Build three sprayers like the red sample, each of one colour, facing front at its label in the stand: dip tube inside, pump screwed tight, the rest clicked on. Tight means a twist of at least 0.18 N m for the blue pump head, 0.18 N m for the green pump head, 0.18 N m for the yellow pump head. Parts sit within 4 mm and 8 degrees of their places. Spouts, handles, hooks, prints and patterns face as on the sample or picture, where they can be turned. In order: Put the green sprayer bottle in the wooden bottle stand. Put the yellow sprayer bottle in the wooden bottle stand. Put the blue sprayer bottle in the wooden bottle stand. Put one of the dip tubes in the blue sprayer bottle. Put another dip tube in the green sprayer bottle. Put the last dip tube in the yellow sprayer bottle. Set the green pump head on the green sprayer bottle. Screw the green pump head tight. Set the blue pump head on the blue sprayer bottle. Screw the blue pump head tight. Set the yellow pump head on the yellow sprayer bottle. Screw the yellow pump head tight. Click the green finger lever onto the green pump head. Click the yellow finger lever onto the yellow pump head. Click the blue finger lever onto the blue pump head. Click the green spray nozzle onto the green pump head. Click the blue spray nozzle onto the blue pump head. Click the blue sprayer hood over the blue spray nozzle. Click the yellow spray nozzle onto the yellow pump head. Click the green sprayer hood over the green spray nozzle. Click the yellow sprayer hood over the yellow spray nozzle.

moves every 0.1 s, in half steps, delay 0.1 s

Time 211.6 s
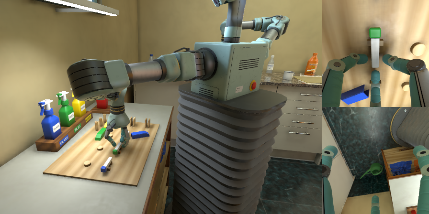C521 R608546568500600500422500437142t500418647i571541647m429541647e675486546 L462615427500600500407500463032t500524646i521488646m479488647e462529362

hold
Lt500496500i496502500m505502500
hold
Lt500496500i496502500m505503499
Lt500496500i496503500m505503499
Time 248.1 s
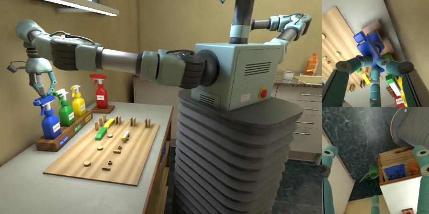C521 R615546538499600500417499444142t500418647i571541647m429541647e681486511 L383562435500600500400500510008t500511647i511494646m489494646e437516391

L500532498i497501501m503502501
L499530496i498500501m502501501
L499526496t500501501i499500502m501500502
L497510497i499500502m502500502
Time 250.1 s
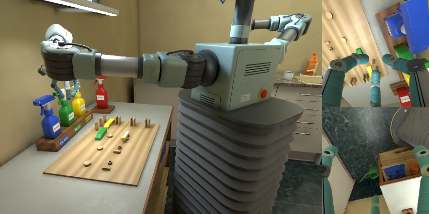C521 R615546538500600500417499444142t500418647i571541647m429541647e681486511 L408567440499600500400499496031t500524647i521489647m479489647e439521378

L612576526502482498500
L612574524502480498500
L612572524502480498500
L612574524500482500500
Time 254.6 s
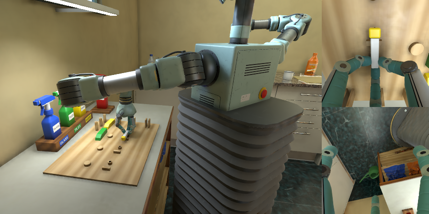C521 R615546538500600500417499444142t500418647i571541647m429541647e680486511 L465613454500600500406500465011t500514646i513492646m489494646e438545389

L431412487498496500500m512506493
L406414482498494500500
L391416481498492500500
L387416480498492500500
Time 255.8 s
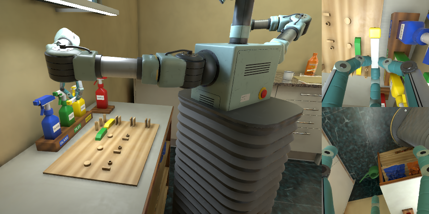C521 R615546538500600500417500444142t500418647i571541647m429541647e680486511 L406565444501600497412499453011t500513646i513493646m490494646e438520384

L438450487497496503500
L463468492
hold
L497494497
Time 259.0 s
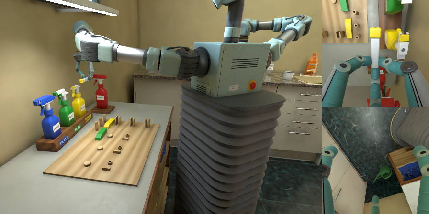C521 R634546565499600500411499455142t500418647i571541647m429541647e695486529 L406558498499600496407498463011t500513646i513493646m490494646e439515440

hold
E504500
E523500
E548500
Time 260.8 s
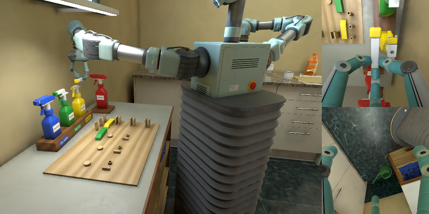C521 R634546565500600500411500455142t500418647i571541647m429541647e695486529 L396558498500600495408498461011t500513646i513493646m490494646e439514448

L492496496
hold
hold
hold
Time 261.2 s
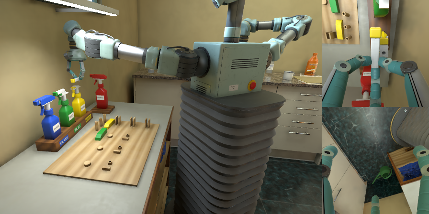C521 R634546565500600500411500455142t500418647i571541647m429541647e695486529 L394558498499600494408497461011t500513646i513493646m490494646e440513449

L488510501502496500500t501480488i475516481m522512484
L476520501504494500500t501479487i473517479m524513483
L472526499506492500500t501479487
L478526497504494500500t501479487
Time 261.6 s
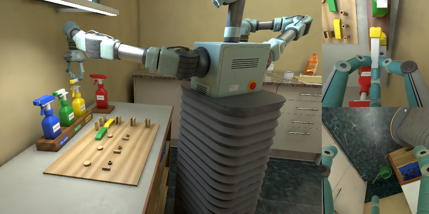C521 R634546565499600500411499455142t500418647i571541647m429541647e695486529 L391561498500600496409498458010t500513645i513493646m491495645e440515451

L488524497504496500500t501479487
L498520498t501479487
L502518498t501479487
L502522498500502500500t501479488i473518479
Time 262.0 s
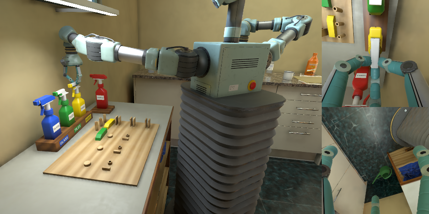C521 R634546565500600500411500455142t500418647i571541647m429541647e695486529 L388565498500600498410499456010t500512645i513493646m491494645e440517452

L502528498t501480488m522513484
L500532498498504500500t501480488
L500530498i473515481m525515480
hold
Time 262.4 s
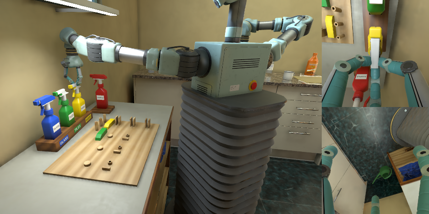C521 R634546565499600500411499455142t500418647i571541647m429541647e695486529 L389567498499600498409498458009t500513645i513494645m491495645e439518452

L498510498500498498500
L498498496500496498500
L498496496
Lm524514481
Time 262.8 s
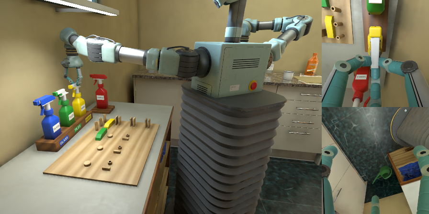C521 R634546565499600500411499455142t500418647i571541647m429541647e695486529 L388566498500600498410499456009t500513645i513493645m491495644e439518452

hold
hold
L504498498
Lt500484492i479512487m519511487
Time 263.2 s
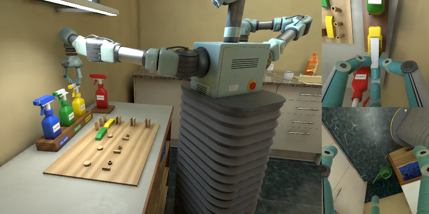C521 R634546565499600500411500455142t500418647i571541647m429541647e695486529 L388566498500600498410499456009t500513645i513493645m491495644e439518452

Lt500495497i492504496m507504496
L502496498t500501500i501500500m499500500
L502494498t500502500i502499500m499499500
L504488496500502500500t500503500i502499500m498499500
L514462489500514500500t500503500i503499500m497498500
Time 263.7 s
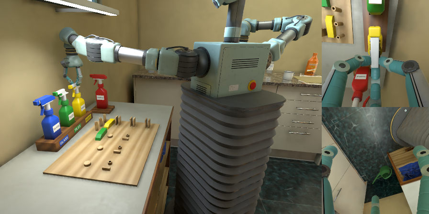C521 R634546565500600500411499455142t500418647i571541647m429541647e695486529 L388566498500600498410499456013t500515646i515492646m489495645e439518452

L527436481500530498500t500512500i511494500m487492500
L551446466500556498500t500517501i514492501m482489501
L568478453500578498500
L575514443502594498500
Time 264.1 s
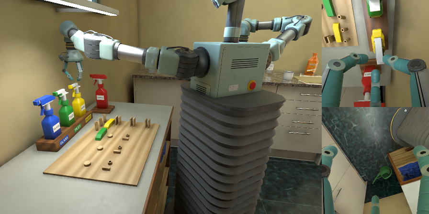C521 R634546565500600500411499455142t500418647i571541647m429541647e695486529 L394557494500600498402499480042t500530646i526485646m476486646e439514440

L573534439502600498500t500503500i503498500
L569550437502604496500
L567560437500604498500m499499500
L563570437500604498500
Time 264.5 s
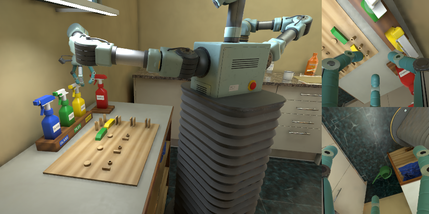C521 R634546564500600500411499455142t500418647i571541647m429541647e695486529 L406563484499600499407500536053t500535647i530483647m471483646e439518424

L559576437500604498500
L557580435502604498500
L557582435502604498500
L557582435502604498500
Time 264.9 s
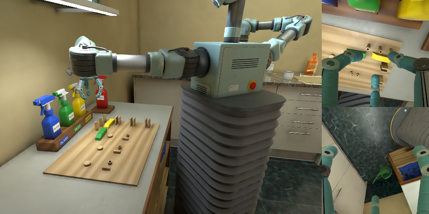C521 R634546565500600500411499455142t500418647i571541647m429541647e695486529 L418580471499600499458501591054t500535646i530483647m470482646e444527404

L555582435500604498500
L553582436500602500500
L553580438500600500500e535516440
L546566448502584500500
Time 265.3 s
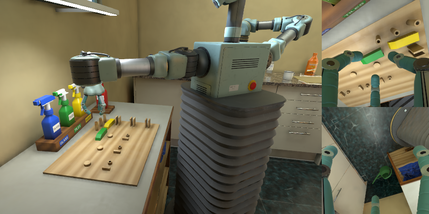C521 R634546565500600500411500455142t500418647i571541647m429541647e695486529 L427594461500600499516501599054t500535646i530483647m470482646e448529394

L534548462502564498500
L521526477500538498500
hold
hold
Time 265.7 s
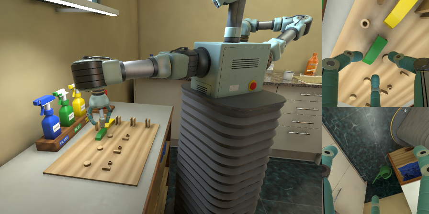C521 R634546564500600500411500455142t500418647i571541647m429541647e695486529 L434604453500600500558500582054t500535646i530483647m470482646e453531386

hold
hold
hold
L502528500502498502500
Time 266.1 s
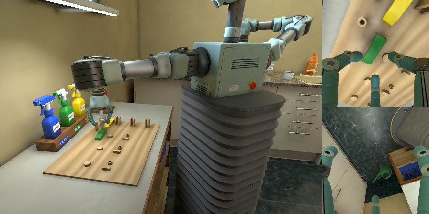C521 R634546565500600500411500455142t500418647i571541647m429541647e695486529 L434605452500600500559500581054t500535646i530483647m470482646e453531386

L500558502
L502572502500498500500
L500558500
L502534500
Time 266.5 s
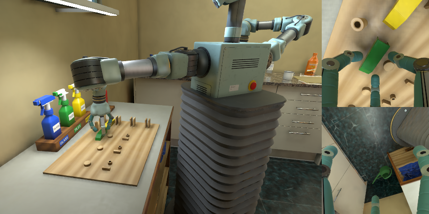C521 R634546565500600500411500455142t500418647i571541647m429541647e695486529 L434616453500600500558500581054t500535646i530483647m470482646e451531390

L502512498
hold
hold
hold
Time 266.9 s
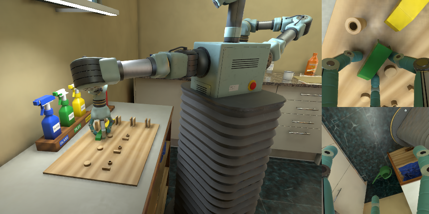C521 R634546565500600500411500455142t500418647i571541647m429541647e695486529 L434618453500600500558500581054t500535646i530483647m470482646e450531390

hold
hold
L500496502
hold
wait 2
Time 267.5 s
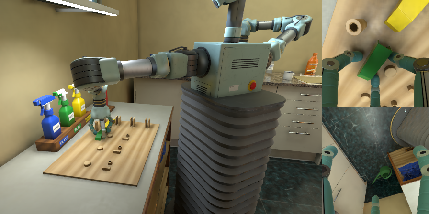C521 R634546565500600500411500455142t500418647i571541647m429541647e695486529 L434618453500600500558500581054t500535646i530483647m470482646e450531390

Lt500496500i496502500m503502500
Lt500488500i490506500m510506500
hold
Lt500498499i496502499m503502499
Lt500496498i492504497m506504498
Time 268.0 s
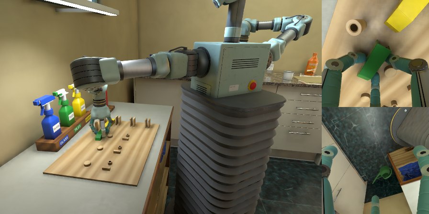C521 R634546565500600500411500455142t500418647i571541647m429541647e695486529 L434618453500600500558500581037t500526647i523487647m477487646e450531390

Lt500492497i488507495m510505496
L502492498500498500500
L500460496500490500500t500493498i489507495m509502497
L496426494500476500500i488508494m507499498
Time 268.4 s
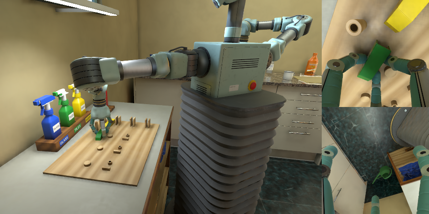C521 R634546565500600500411500455142t500418647i571541647m429541647e695486529 L434618453500600500558500581030t500522645i522487646m480491645e450531390

L488406491500448500500i489508495m506497499e517504475
L483402489500422500500e515510477
L479404487500406500500m506497499
L477406485500402500500
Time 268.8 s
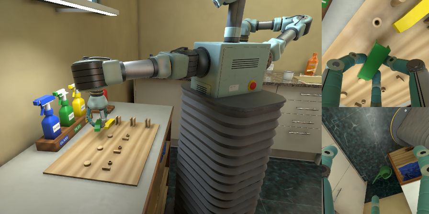C521 R634546565500600500411500455142t500418647i571541647m429541647e695486529 L432600452500600501524500597029t500521645i523487646m481491645e454532385

L477408485500402500500
L475406487500402500500t500497499i488509495m507496499
L473410489500402500500
L468414491500402500500
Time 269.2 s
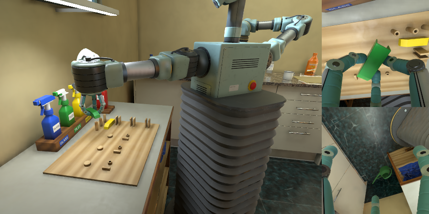C521 R634546565500600500411500455142t500418647i571541647m429541647e695486529 L427583449500600501460499592030t500521645i524487647m482490645e454530384

L462422498498402498500t500496498i487506495m506503497e481492529
L454428504498404498500e476490539
L445436513500404500500e470488549
L435440519500402500500t500497499i487508495m505499499
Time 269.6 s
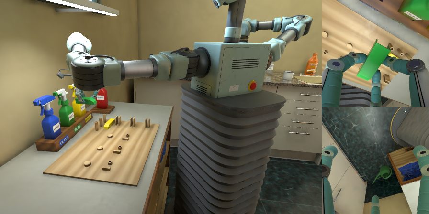C521 R634546564500600500411500455142t500418647i571541647m429541647e695486529 L420570449500600500418500557028t500520644i523487647m483493644e451529388

L425450527500402500500
L417458534498402500500
L410468540498404500500i488509495m506498498
L404472544500404500500
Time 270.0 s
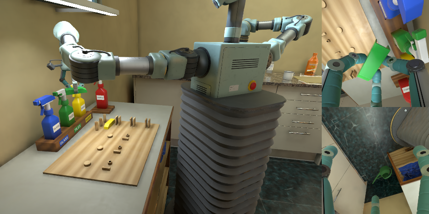C521 R634546565500600500411500455142t500418647i571541647m429541647e695486529 L406561454501600500400501496028t500520644i523487647m482493644e445525400

L402476546500406502500e473462607
L406476544498410502500m505496499e481450615
L425478533498428502500e487452605
L447482522500448502500e494464586
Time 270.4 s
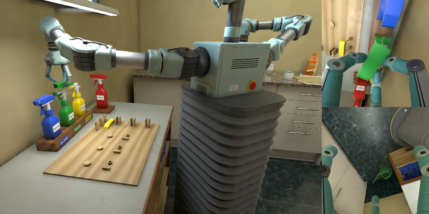C521 R634546565500600500411500455142t500418647i571541647m429541647e695486529 L385556464501600500425501433028t500521645i524487647m483493644e439516426

L472488509500472504500
L490492502
hold
hold
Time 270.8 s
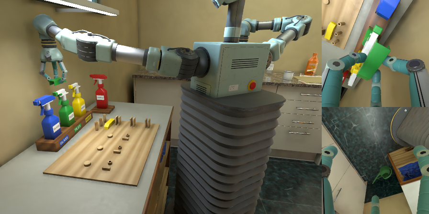C521 R634546565500600500411500455142t500418647i571541647m429541647e695486529 L380555466500600500438500421028t500520645i524487647m483492644e439514431

hold
hold
Li488509494m505496499
L506496500
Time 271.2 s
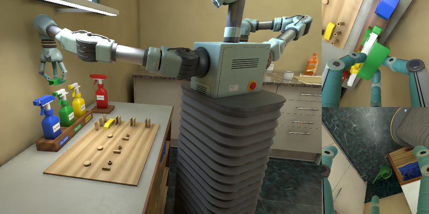C521 R634546565500600500411500455142t500418647i571541647m429541647e695486529 L380555466500600500438500421028t500520645i524487647m483492644e439514431

hold
Li486506495m504501499
hold
hold
